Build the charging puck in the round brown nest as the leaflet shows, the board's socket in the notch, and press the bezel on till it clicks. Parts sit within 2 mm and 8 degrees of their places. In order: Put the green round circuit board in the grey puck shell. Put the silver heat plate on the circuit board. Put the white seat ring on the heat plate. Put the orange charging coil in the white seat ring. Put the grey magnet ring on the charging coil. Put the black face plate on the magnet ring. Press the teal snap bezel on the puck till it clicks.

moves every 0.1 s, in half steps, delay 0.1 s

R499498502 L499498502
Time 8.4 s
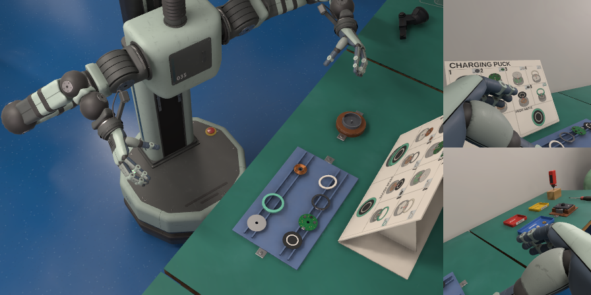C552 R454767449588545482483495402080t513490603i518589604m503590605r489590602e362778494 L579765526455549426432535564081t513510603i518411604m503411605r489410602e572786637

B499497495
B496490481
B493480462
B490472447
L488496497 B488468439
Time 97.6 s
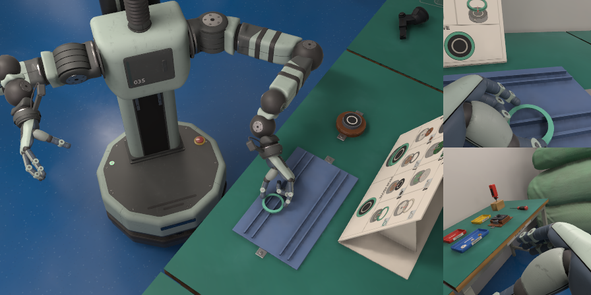C552 R395767452579545459456495410080t513490603i518589604m503590605r489590602e319778521 L532815451468565431409500542033t513491605i513428605m506463563r492466555e560779551

Lt500495500
Lt499496500
Lt499496500
hold
Li500504500
Lt499494499i500509500m500500497r500500498
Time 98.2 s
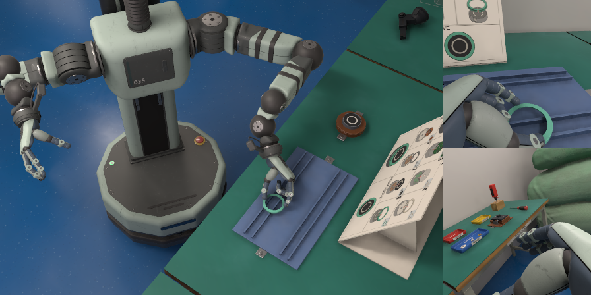C552 R395767452579545459456495410080t513490603i518589604m503590605r489590602e319778521 L532815451468565431409500542029t514487605i513428605m506463563r492466555e560779551

hold
L499498502t499493499i500508500r500500497
L499492502m500500497
L499482502t500493499r500500498
L500472500m500500497r500500498
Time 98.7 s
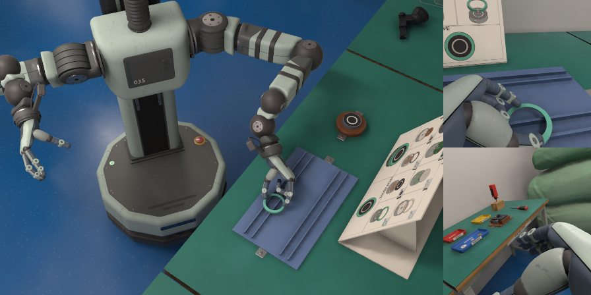C552 R395767452579545459456495410080t513490603i518589604m503590605r489590602e319778521 L532814451468565431409500542027t512486605i512431606m506463558r492466552e560778551

L499474502
Lm500500497r500500498
L501496503
hold
Lr500499499
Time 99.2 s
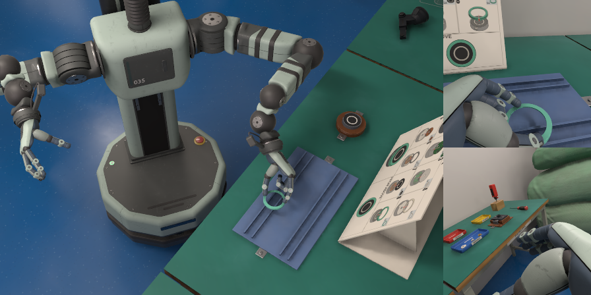C552 R395767452579545459456495410080t513490603i518589604m503590605r489590602e319778521 L532810451468565431409500542027t513486604i512431606m506463554r492466549e560776551

L503496503
L507490509500498500500
L515486522
L528486536500496500500e512502533
L543486551500492500500e516502548
L557486566500490500500e519502567
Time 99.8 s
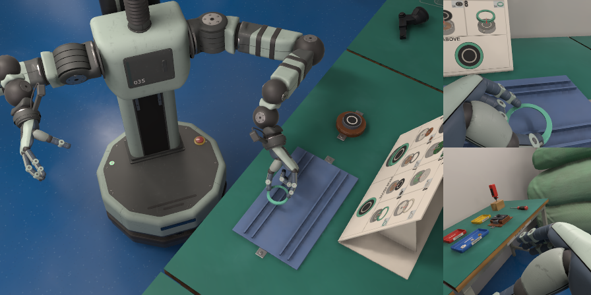C552 R395767452579545459456495410080t513490603i518589604m503590605r489590602e319778521 L537808456470565430408500539027t513486604i512431606m506463554r492465549e562776558

L565484576500486500500
L569490582500482500500
L569492582500478500500
L569494582500476500500
L569494582501474498500
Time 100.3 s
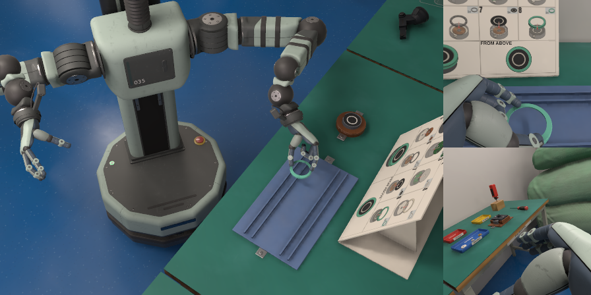C552 R395767452579545459456495410080t513490603i518589604m503590605r489590602e319778521 L555805477482565426403500524027t513486604i512431606m506463554r492465549e565776579

L571496583503472499500
L571496583502472501500
L571498583500474500500
L569500582500476500500
L569502582500480500500
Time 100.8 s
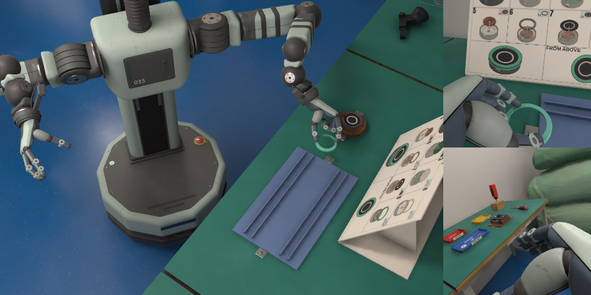C552 R395767452579545459456495410080t513490603i518589604m503590605r489590602e319778521 L572804497498566425400500502027t513486604i512431606m506463554r492465549e563777594

L566504579501484498500
L561506572501488498500e468506573
L553508560500490500500
L542510549500492500500
L531512535
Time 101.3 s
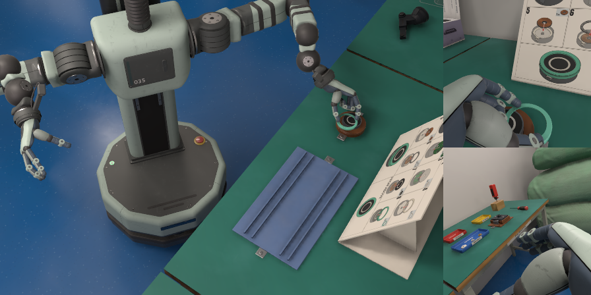C552 R395767452579545459456495410080t513490603i518589604m503590605r489590602e319778521 L591806517510566425401500487027t513486604i512431606m506463554r492465549e554780616

L517514521
L508510512
L502504505
hold
hold
